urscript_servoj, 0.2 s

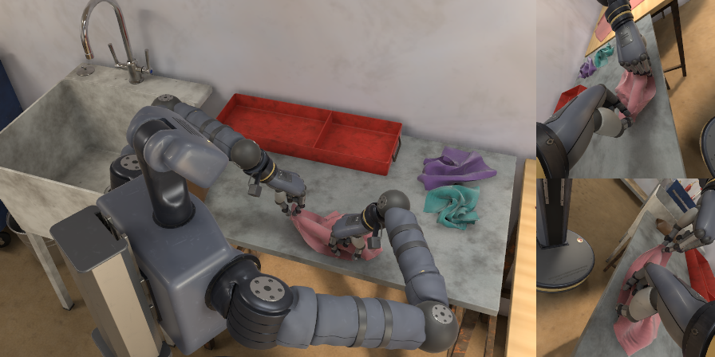R joints 68 38 -76 98 105 -75 -64, 443 -76 21, 1 -2 -100, -48 88 -2, 16, tips 15 25 124, 15 69 125, 7 43 74, -10 40 66, -22 39 60. L joints 77 50 -83 138 54 -71 53, 400 84 82, -1 1 -100, -79 61 1, 0, tips 15 -40 123, 16 -55 124, 6 -45 63, -10 -43 56, -22 -42 51. Torso joints 606. Base. Camera -229 -694 1141, 43 59 -68, 77 -63 -6
servoj([1.1906, 0.6565, -1.3293, 1.7185, 1.8282, -1.3161, -1.1135]) # right
rq_move(213) # right
set_thumb([0.015, 0.025, 0.124]) # right
set_index([0.015, 0.069, 0.125]) # right
set_middle([0.007, 0.043, 0.074]) # right
set_ring([-0.010, 0.040, 0.066]) # right
set_little([-0.022, 0.039, 0.060]) # right
servoj([1.3422, 0.8765, -1.4441, 2.4073, 0.9384, -1.2403, 0.9282]) # left
rq_move(255) # left
set_thumb([0.015, -0.040, 0.123]) # left
set_index([0.016, -0.055, 0.124]) # left
set_middle([0.006, -0.045, 0.063]) # left
set_ring([-0.010, -0.043, 0.056]) # left
set_little([-0.022, -0.042, 0.051]) # left
set_torso([0.606])
set_base([0.000, 0.000, 0.0000])

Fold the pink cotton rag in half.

servoj([1.1933, 0.6379, -1.3303, 1.6944, 1.8255, -1.3206, -1.1212]) # right
rq_move(214) # right
set_index([0.016, 0.068, 0.125]) # right
set_little([-0.021, 0.039, 0.060]) # right
set_thumb([0.019, -0.069, 0.109]) # left
set_index([0.022, -0.027, 0.109]) # left
set_ring([-0.010, -0.042, 0.056]) # left
set_little([-0.021, -0.041, 0.051]) # left
set_base([0.000, 0.000, 0.0002])
